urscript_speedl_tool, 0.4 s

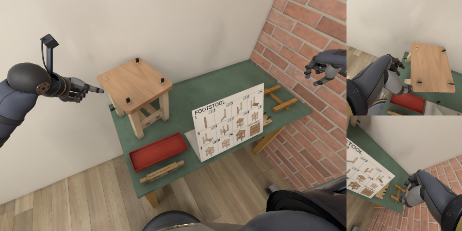R 485 380 439, 19 97 14, -36 -6 93, 11, tips 15 29 124, 15 65 126, 6 43 74, -10 40 66, -21 39 59. L -280 413 417, 60 70 39, 78 -40 -48, 36, tips 15 -12 124, 15 -82 125, 6 -43 75, -10 -40 66, -21 -39 59. Base. Head -14 54. Camera 832, 0 80 59, 100 0 0

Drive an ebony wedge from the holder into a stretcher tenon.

speedl(in_tool([0.023, -0.007, 0.102, 0.00, 0.00, 0.00]), a=5) # right
rq_move(227) # right
set_thumb([0.000, 0.000, 0.000]) # right
set_index([0.000, 0.000, 0.000]) # right
set_middle([0.000, 0.000, 0.000]) # right
set_ring([0.000, 0.000, 0.000]) # right
set_little([0.000, 0.000, 0.000]) # right
speedl(in_tool([-0.062, -0.042, 0.073, 0.00, 0.00, 0.00]), a=5) # left
rq_move(159) # left
set_thumb([0.000, 0.000, 0.000]) # left
set_index([0.000, 0.000, 0.000]) # left
set_middle([0.000, 0.000, 0.000]) # left
set_ring([0.000, 0.000, 0.000]) # left
set_little([0.000, 0.000, 0.000]) # left
set_base([0.000, 0.000, 0.000])
set_head([0.00, 0.00])
